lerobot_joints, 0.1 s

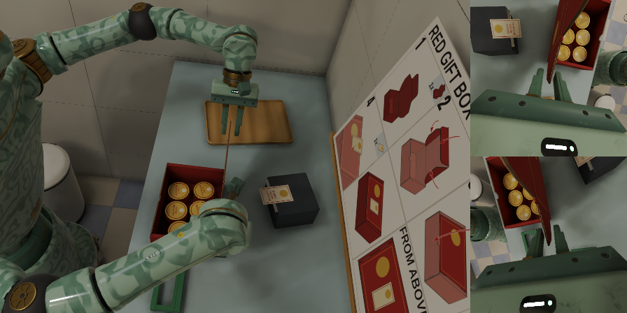R joints 119 26 -87 58 -99 109 -91, 661 -135 181, -2 42 -91, 100 2 -1, 21. L joints 124 30 -95 62 -91 104 -89, 657 159 186, 1 -42 -91, -100 -1 0, 21. Torso joints 166. Base. Camera 660 -527 919, 2 63 -77, 99 9 9
{"right_j1.pos": 119.3, "right_j2.pos": 25.7, "right_j3.pos": -86.6, "right_j4.pos": 58.0, "right_j5.pos": -99.4, "right_j6.pos": 109.0, "right_j7.pos": -90.6, "right_grip.pos": 19, "left_j1.pos": 123.9, "left_j2.pos": 30.2, "left_j3.pos": -94.6, "left_j4.pos": 62.0, "left_j5.pos": -90.8, "left_j6.pos": 103.5, "left_j7.pos": -88.5, "left_grip.pos": 19, "t1.pos": 166.0, "forward.pos": 0.0, "left.pos": 0.0, "turn_left.pos": 0.0}

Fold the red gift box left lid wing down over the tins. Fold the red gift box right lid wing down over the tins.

{"right_j1.pos": 119.3, "right_j2.pos": 25.7, "right_j3.pos": -86.6, "right_j4.pos": 58.1, "right_j5.pos": -99.4, "right_j6.pos": 109.0, "right_j7.pos": -90.6, "right_grip.pos": 17, "left_j1.pos": 123.9, "left_j2.pos": 30.3, "left_j3.pos": -94.6, "left_j4.pos": 62.1, "left_j5.pos": -90.7, "left_j6.pos": 103.6, "left_j7.pos": -88.5, "left_grip.pos": 18, "t1.pos": 166.0, "forward.pos": 0.0, "left.pos": 0.0, "turn_left.pos": 0.0}
